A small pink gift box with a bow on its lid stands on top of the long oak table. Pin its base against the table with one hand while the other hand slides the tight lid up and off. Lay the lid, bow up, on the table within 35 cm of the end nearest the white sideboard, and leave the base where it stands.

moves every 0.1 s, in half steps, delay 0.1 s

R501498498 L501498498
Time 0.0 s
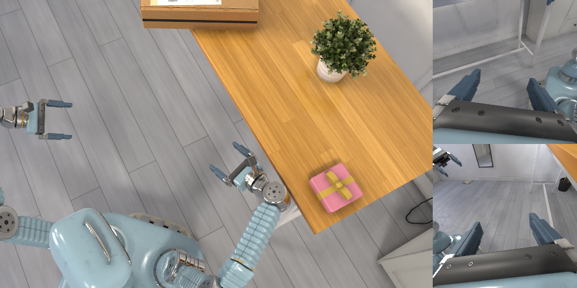C568 R517795363437539567570491571094e513782256 L394796391585550517505524403094e356782304

R501492498 L501492498
R501480498e500484500 L501480498e500484500
R498466499e500466500 L498466499e500466500
R498454499e500456500 L498454499e500456500
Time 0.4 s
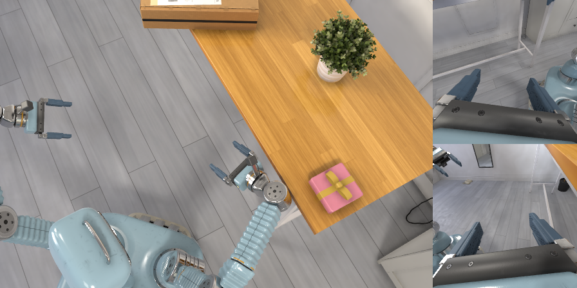C568 R517793363437539567570491571094e513781256 L394794391585550516505524403094e356781304

R499444498e500456500 L501446498e501456502
R501446498e500458500 L501446498e499456502
R501450498e500458500 L499450498e500458500
R501456498e500458500 L499456498e500458500
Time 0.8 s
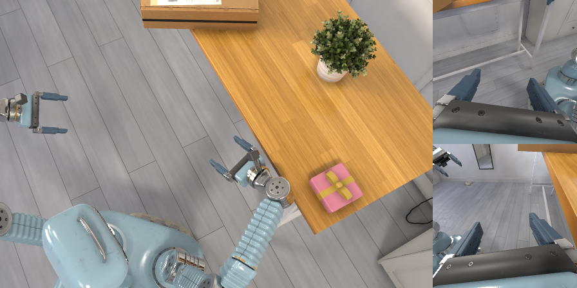C568 R517782363437539567570491571094e513771256 L394783391585550517505524403094e356772305

R499456498e500458500 L501456498e500458500
R498458499e500458500 L500456500e500458500
R498456499e500458500 L500456500e500458500
R501458498e500458500 L501458498e500458500
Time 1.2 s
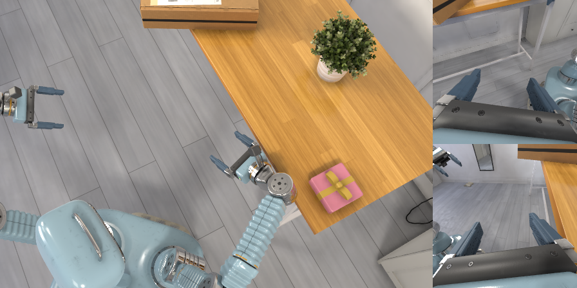C568 R517773363437539567570491571094e513762257 L394774391585550517505524403094e356763305

R501468498e499460498 L499468498e499460498
R501482498e499472498 L499480498e499472498
hold
hold
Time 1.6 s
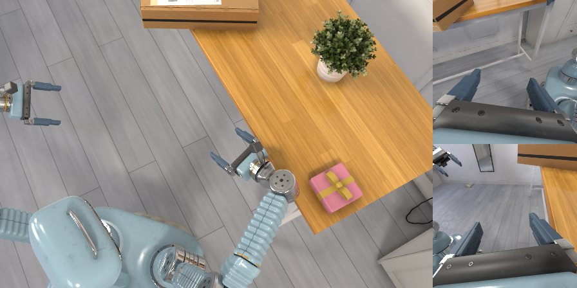C568 R517768363437539567570491571094e513754256 L394769391585550517505524403094e356755304

hold
L501496498
hold
R506492494502502501500 L516494503504500499500
R515488486502504501500 L536488507507502498500
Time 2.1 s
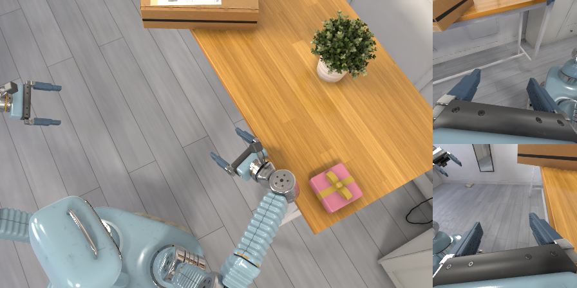C568 R517768363437539567570491571094e513754256 L394769391585550517505524403094e356755304

R528484475501508502500 L564482511511504497500
R538480470503512505500 L588478514517506499500
R544480465505514506500 L601474510520506498500
R547482464505512504500 L605474505520506496500
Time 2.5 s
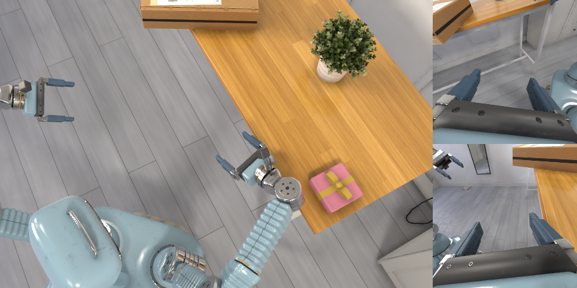C568 R523765359440537571574492567094e511755253 L407766394586548518502532405094e357754305

R547480464503512503500 L605474499522506496500
R546482466503512505500 L607476493522506496500
R547482464503514505500 L605478486520506496500
R548484465505514504500 L605478480520506496500
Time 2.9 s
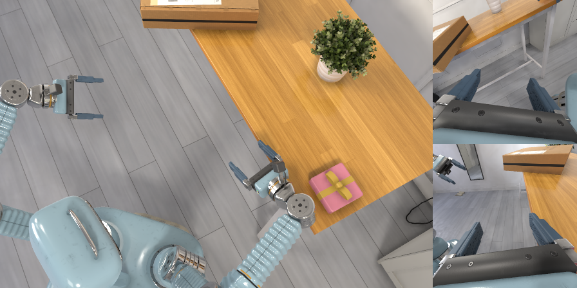C568 R533762352446533577580492560094e510755250 L429762394588543521499546411094e358754307

R548484467505514504500 L604478475522506496500
R548486467503514503500 L603480471522506496500
R548486467503512505500 L600482468520504496500
R548486467503512505500 L598484465520504496500
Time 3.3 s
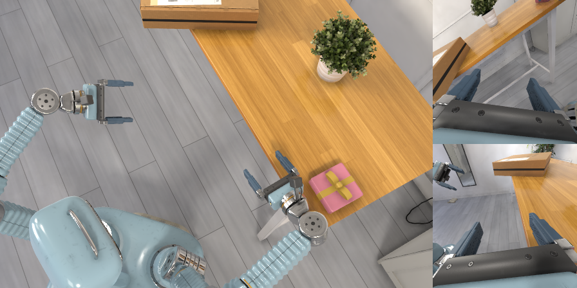C568 R544759344453529584586493551094e508756247 L452758389590537522496558419094e359753309

R548486467503512503500 L598484461520506496500
R548488467505514504500 L597484456522506496500
R548488467505514504500 L596486454522506496500
R550488467503514505500 L596486452520506496500
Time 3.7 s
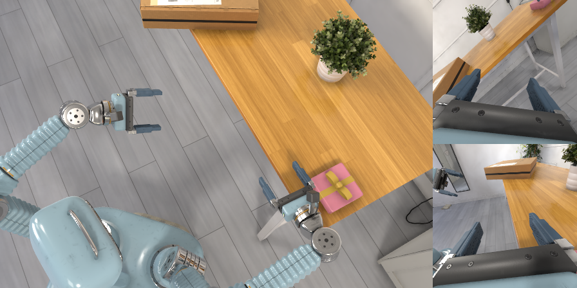C568 R554757337460525588591495542094e508756247 L473755382592532524494570429094e363752313

R550490467503512505500 L595488450520506496500
R552490468505512504500 L595488448520506496500
R549490469505514504500 L592490446520506496500
R549490471503514503500 L592490446520506496500
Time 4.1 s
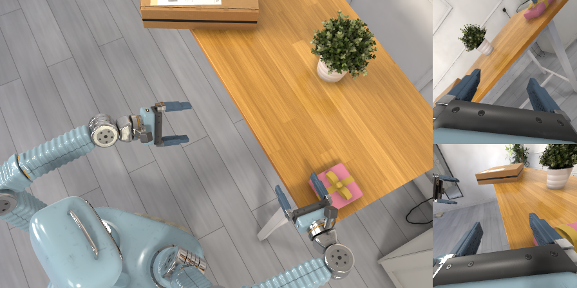C568 R565756330468521592594497533094e510756249 L494754371593526524493580440094e369751320

R551490470503514505500 L591490442522508496500
R551492470503512505500 L592492440520508496500
R551492472503510503500 L588492439520506496500
R550494473 L587494441520506496500
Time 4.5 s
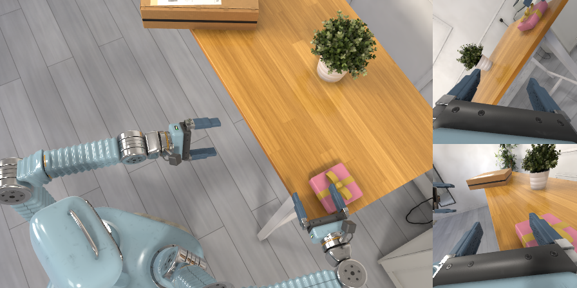C568 R577754324477518596597500524094e513756251 L514752359595520523493588453094e381750327

R552494472502502501500 L588496439520506496500
R552496474 L587498441520506496500
R542496479 L571496446518504497500
R528496490501500498500e543510578 L552496459513504498500
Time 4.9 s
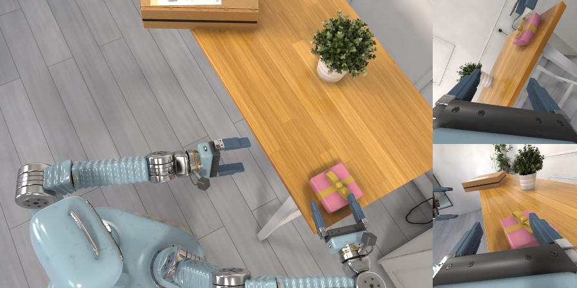C568 R589754318479517596598501521094e521756264 L534752346597515521493594467094e398749322

R523496492e538516545 L542496467511504497500
R524498491e538520518 L541498469511502497500
R531502488e541522502 L557500459513504498500
R536502492e544526493 L575502448518506497500
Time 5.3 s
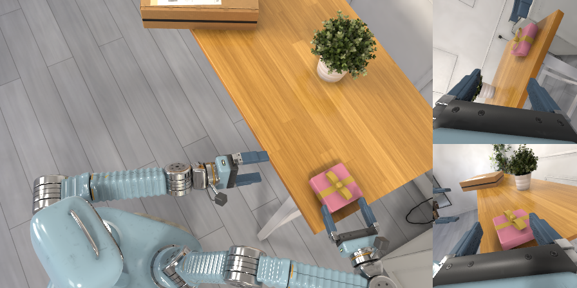C568 R595754316479518596598500521094e530759274 L544753339597512520493597475094e408749315

R533502493e540526493 L584506444520506498500
R524502497e530522497 L586506438520506496500
R510498501 L577506448518504495500
L568506454516504496500
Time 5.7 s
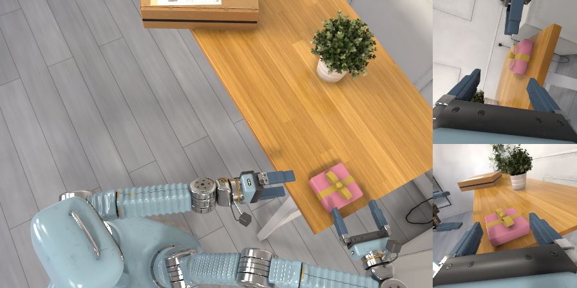C568 R602755315479517596598500521094e538763273 L562754327598508517494599489094e425754307

L552504468511504497500
L538504478509504497500
L519502485
L507498492
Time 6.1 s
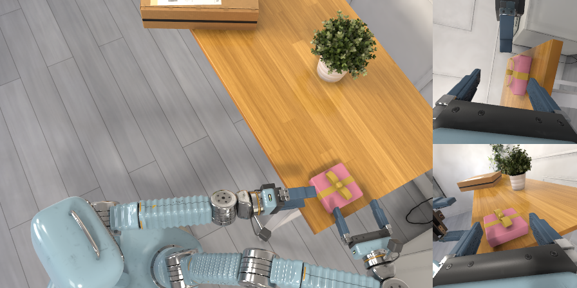C568 R603755315479517596598500521094e538764273 L574756320599504514496600498094e436761303

hold
hold
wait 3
R497494497 L494494498
hold
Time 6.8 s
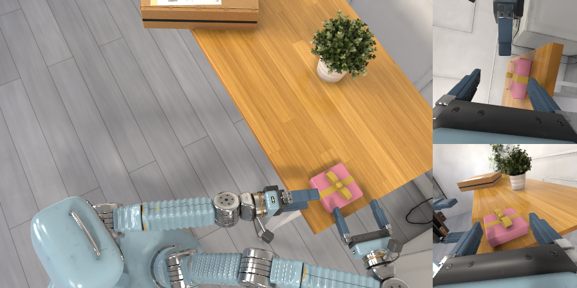C568 R603755315479517596598500521094e538764273 L575756319599504514496600499094e438761303

hold
R496496499
hold
R495496503500498500460
R491502516502492501460 L502498501499500502500
